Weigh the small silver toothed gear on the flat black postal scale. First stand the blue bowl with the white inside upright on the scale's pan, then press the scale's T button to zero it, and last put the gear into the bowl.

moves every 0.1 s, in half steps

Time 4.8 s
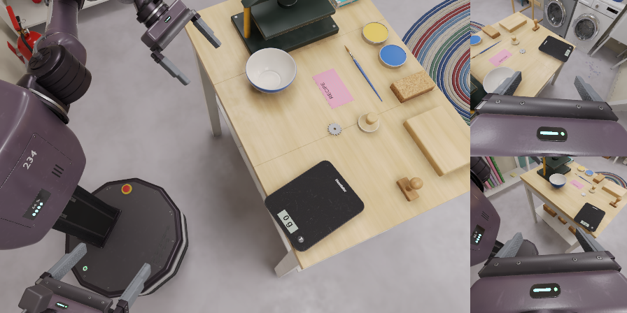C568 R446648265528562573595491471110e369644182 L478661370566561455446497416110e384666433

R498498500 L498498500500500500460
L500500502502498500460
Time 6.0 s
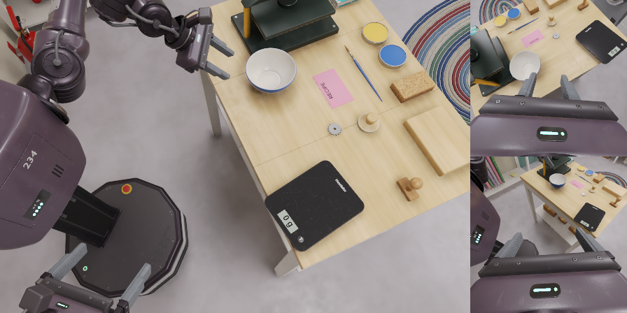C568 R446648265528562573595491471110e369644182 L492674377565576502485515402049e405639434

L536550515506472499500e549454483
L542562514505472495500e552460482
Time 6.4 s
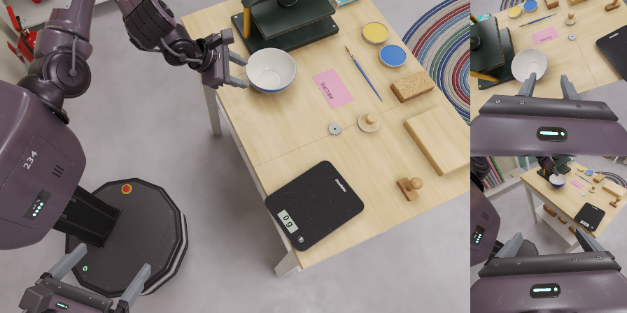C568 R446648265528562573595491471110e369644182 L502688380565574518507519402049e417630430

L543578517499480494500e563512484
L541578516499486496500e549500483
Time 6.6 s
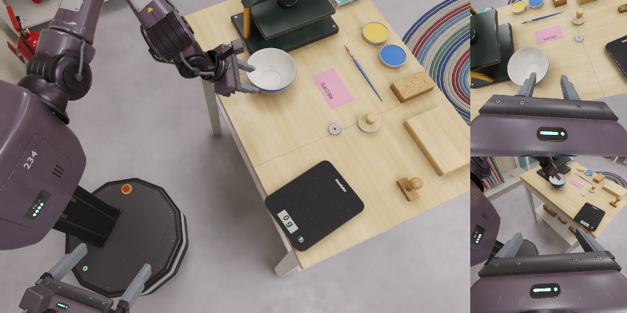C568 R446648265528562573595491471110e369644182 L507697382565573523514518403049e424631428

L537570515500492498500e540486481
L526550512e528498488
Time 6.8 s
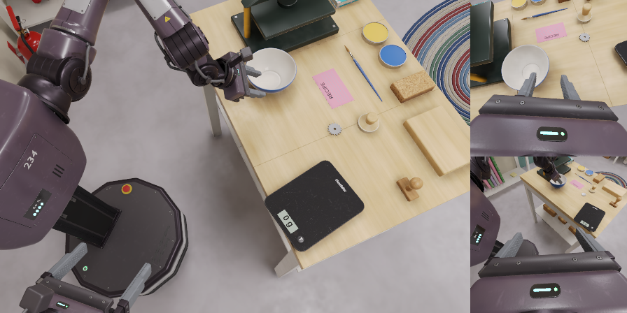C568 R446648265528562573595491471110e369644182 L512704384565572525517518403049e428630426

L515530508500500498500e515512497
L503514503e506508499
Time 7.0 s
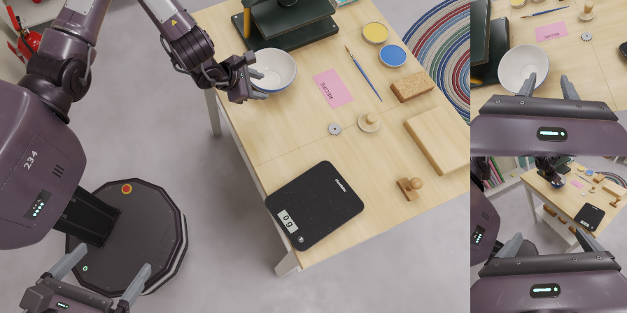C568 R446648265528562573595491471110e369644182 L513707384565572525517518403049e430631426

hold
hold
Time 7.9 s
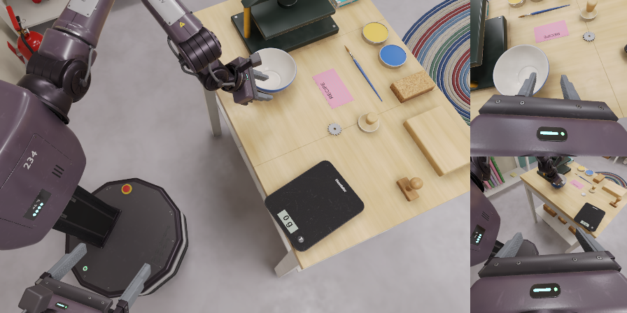C568 R446648265528562573595491471110e369644182 L517712386565572525517518403049e431633426

L534538514
L532536514
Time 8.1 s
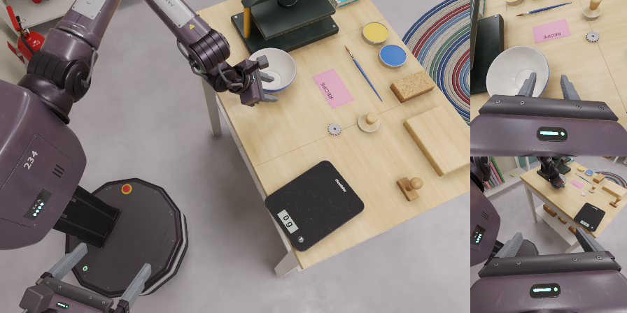C568 R446648265528562573595491471110e369644182 L521717387565572525517518403049e433638426

L526530512e510534502
L519520509e513516497
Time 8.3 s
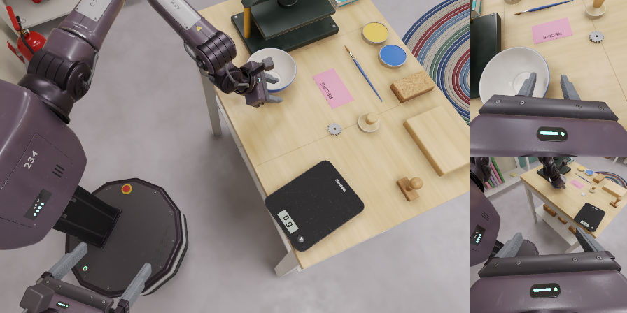C568 R446648265528562573595491471110e369644182 L525720389565572525517518403049e434642427

L507510504
hold
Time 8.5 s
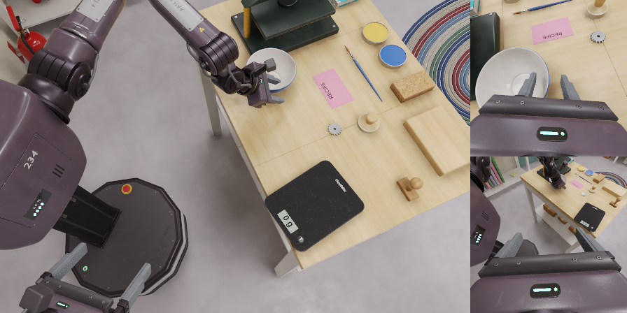C568 R446648265528562573595491471110e369644182 L526721389565572525517518403049e435642426

hold
L496496501500500500460
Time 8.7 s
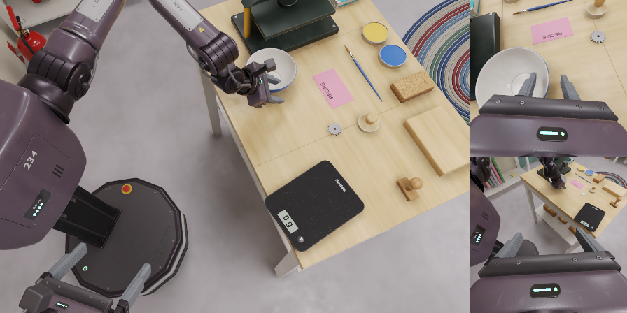C568 R446648265528562573595491471110e369644182 L525721389565572525517518403049e435642426

L498498501500500500460
L498498501500500500460
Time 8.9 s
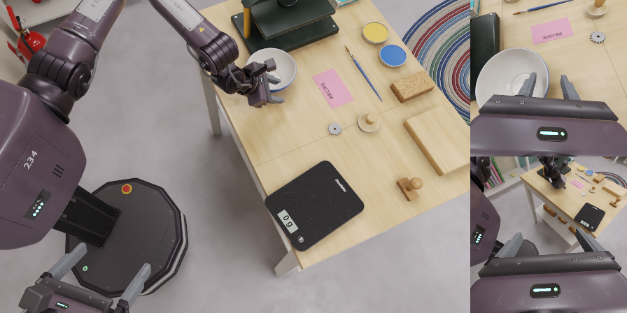C568 R446648265528562573595491471110e369644182 L526721389565572525517518403048e435642426

L496498501
L496498501500500500460
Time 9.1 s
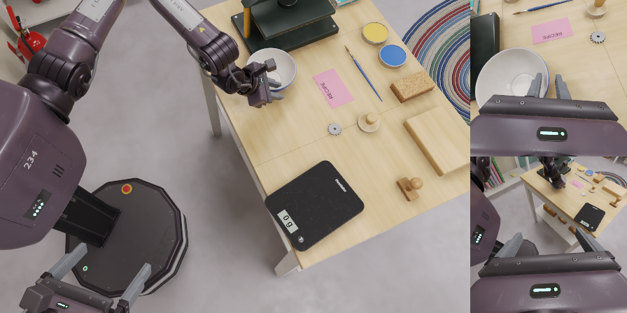C568 R446648265528562573595491471110e369644182 L526721389565572525517518403020e435642426

L496498501500500500473
hold
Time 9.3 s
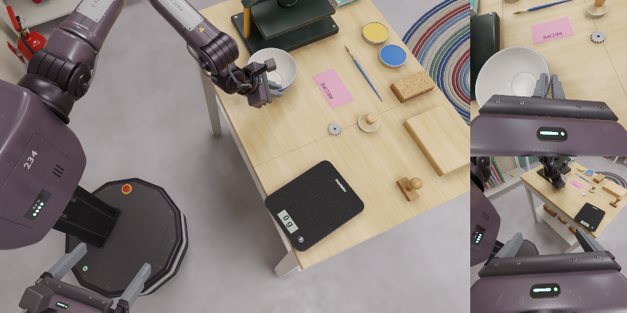C568 R446648265528562573595491471110e369644182 L525721389565572525517518403011e435642426

hold
hold
hold
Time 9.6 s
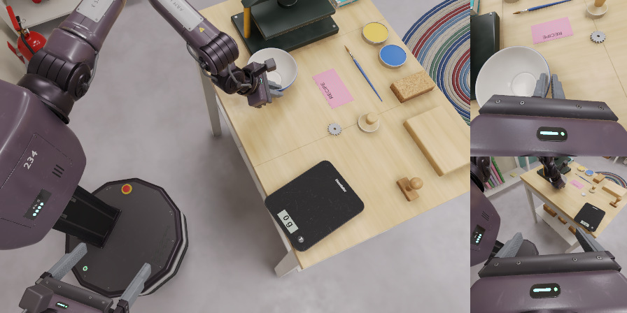C568 R446648265528562573595491471110e369644182 L525721389565572525517518403011e435642426

hold
hold
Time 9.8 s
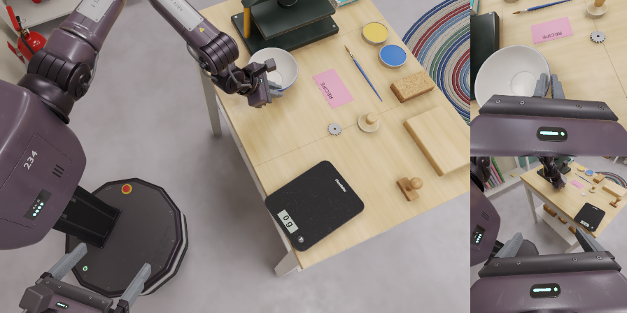C568 R446648265528562573595491471110e369644182 L525721389565572525517518403010e435643426

hold
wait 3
L495496503
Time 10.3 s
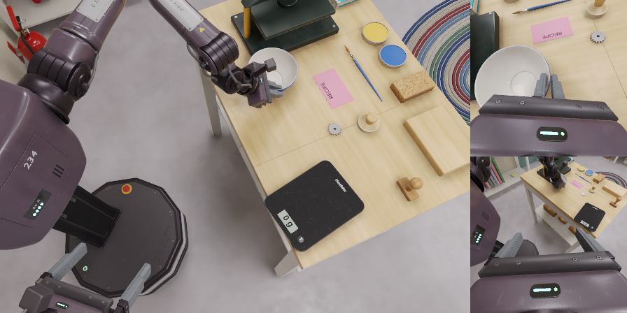C568 R446648265528562573595491471110e369644182 L525721389565572525517518403010e435643426

L493494504
hold
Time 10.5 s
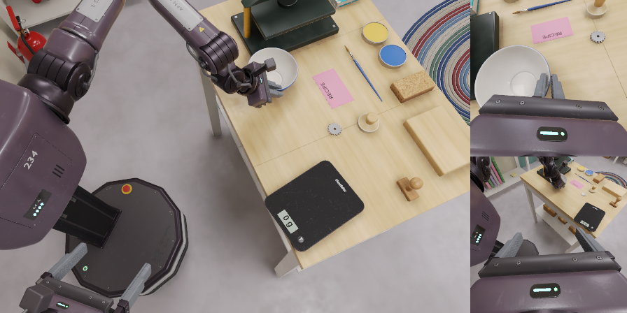C568 R446648265528562573595491471110e369644182 L525721389565572524517518403010e434642426

hold
L496492501
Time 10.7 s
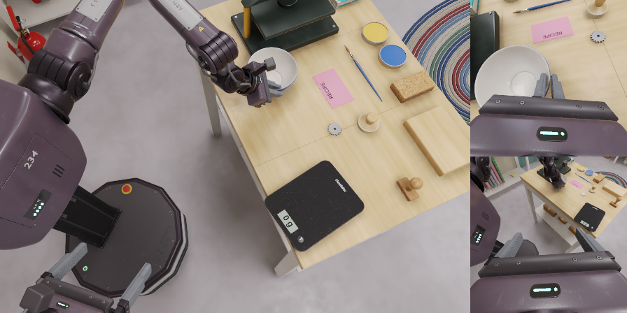C568 R446648265528562573595491471110e369644182 L525721389565572524517518403010e434641426

L496478501
L496460499
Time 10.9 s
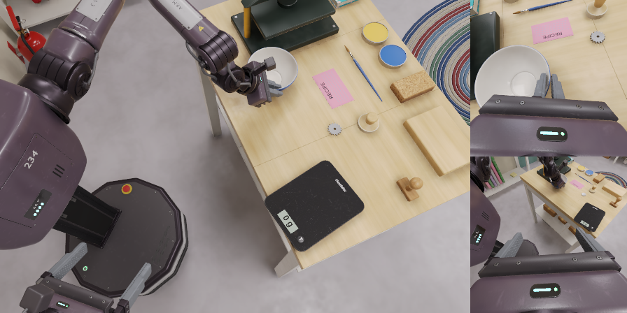C568 R446648265528562573595491471110e369644182 L525719389565572524517517403010e434641426

L499438487502504499500
L501424469502508499500e510466486
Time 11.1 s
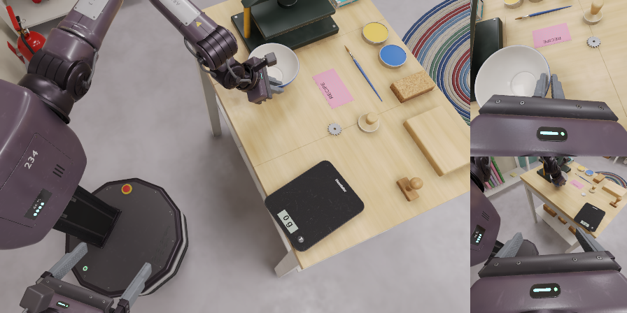C568 R446648265528562573595491471110e369644182 L526713388565572524516517403010e434639426

L506436440502512500500e528448470
L513460413502518500500e545432449
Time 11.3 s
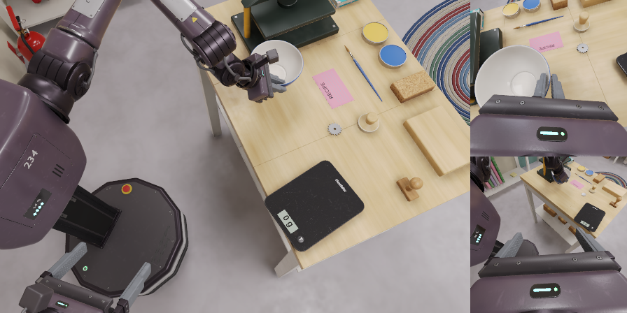C568 R446648266528562573595491471110e369644182 L527706382566572521512518402010e436634423

L517480397502522500500
L518490391500522498500
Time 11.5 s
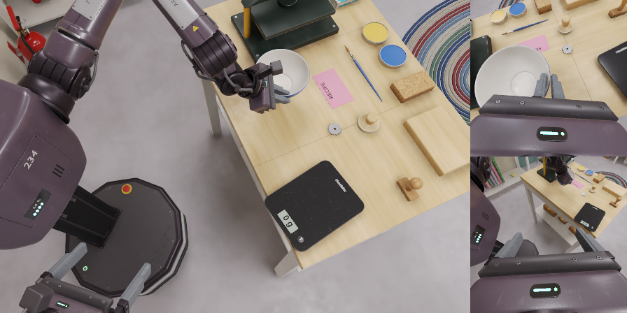C568 R446648265528562573595491471110e369644182 L529704371567572516504518402010e442626417

L516494393500522498500
L515494395500524498500
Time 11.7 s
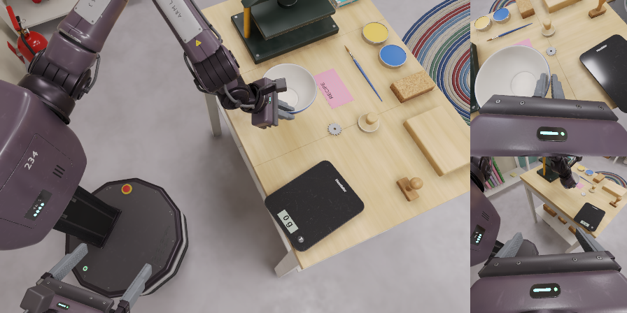C568 R446648265528562573595491471110e369644182 L531704358569572510495518402010e447621409

L517492395500524498500
L517492395502522500500
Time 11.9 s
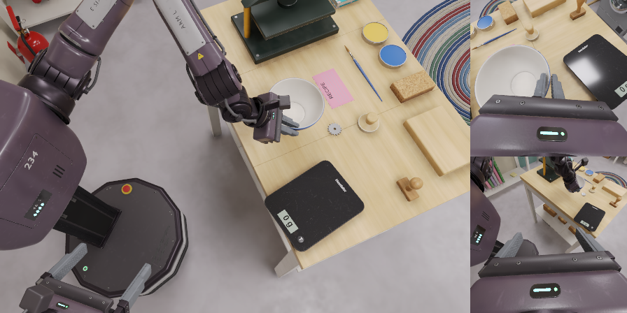C568 R446648265528562573595491471110e369644182 L533704346569572503486518403010e452618402

L518492393502522499500e542488430
L516494393500522498500e541510442
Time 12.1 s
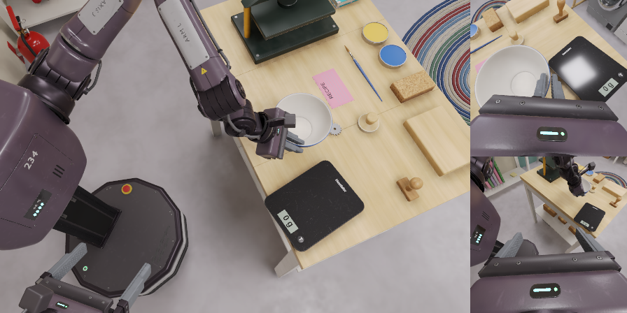C568 R446648265528562573595491471110e369644182 L535703334569572498478518404010e456616394

L515494397500522498500e536512443
L516492399500522498500e533508438
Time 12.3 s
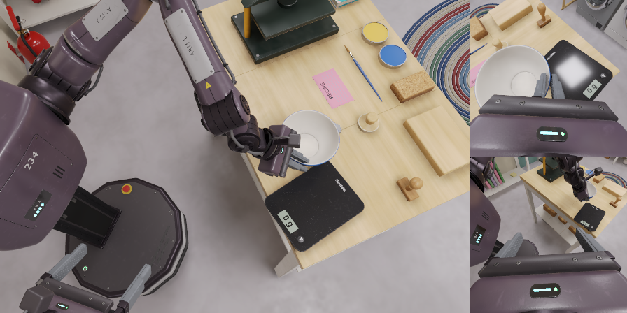C568 R446648265528562573595491471110e369645182 L537704322569572491470518406010e460618388

L516492399500522498500e535518441
L514496399502522499500e531520440
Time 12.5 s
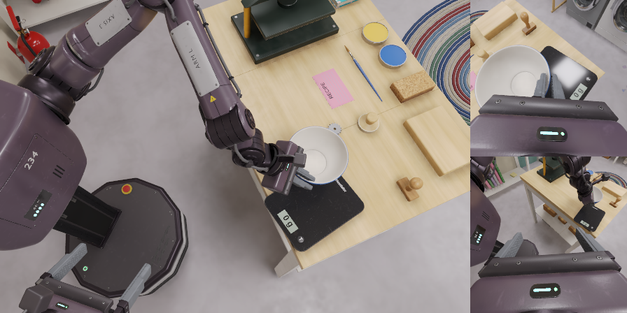C568 R446648265528562573595491471110e369644182 L539703310568572485462518409010e464620382

L514506409502520499500e530530443
L512516423500516498500e534554461
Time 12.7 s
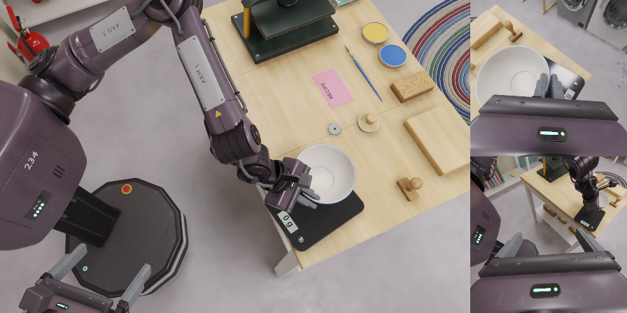C568 R446648265528562573595491471110e369644182 L541704299567572481455518413010e467623376

L506526456500510500500e526550479
L500528490e514532491
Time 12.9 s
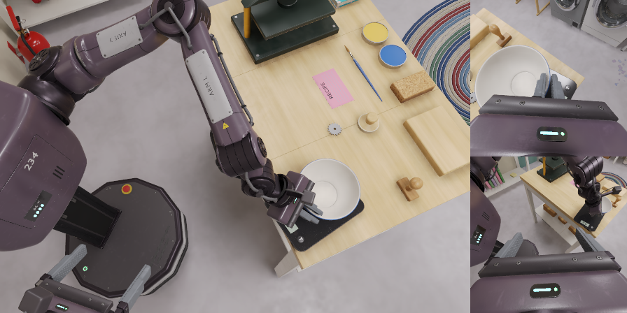C568 R446648265528562573595491471110e369644182 L542708293565573478451518415010e470628374

L499514504
R495498503
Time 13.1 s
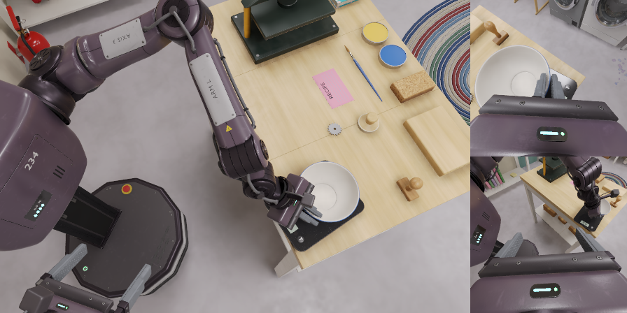C568 R446648265528562573595491471110e368644182 L542710293565572477451517415010e471630374

hold
hold
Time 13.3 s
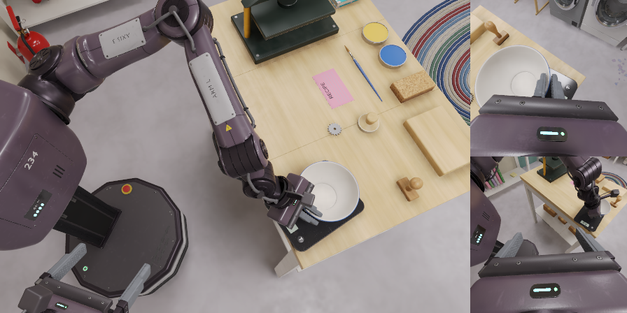C568 R446648265528562573595491471110e368644182 L542710293565572477451517415010e471630374

L497496503503500497500
hold
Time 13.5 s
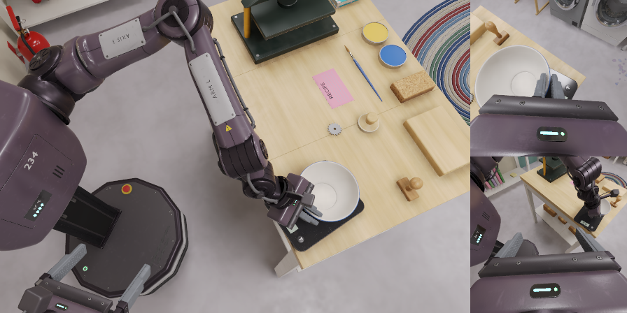C568 R446648265528562573595491471110e368644182 L542710294566572478451518415010e471630374

L497498503500502498500
L495500503500508498500
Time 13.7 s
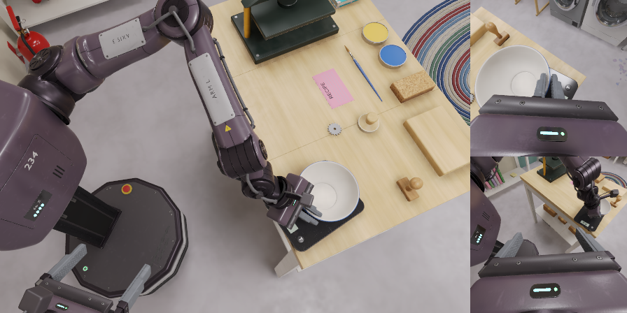C568 R446648265528562573595491471110e368644182 L542710294566572477450518415010e470630374

L490504506500516498500
L486506509500524498500
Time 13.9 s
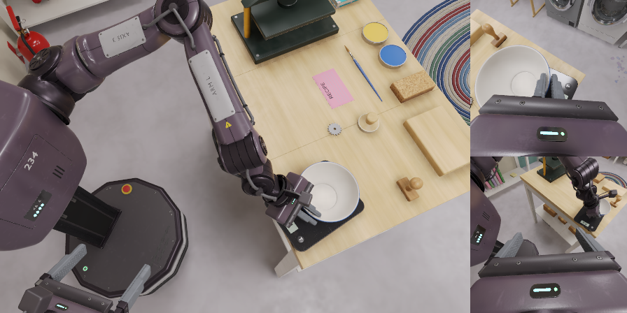C568 R446648265528562573595491471110e368644182 L541711294564571473445518418010e470630377

L483510512502528500500
L481510512502530500500
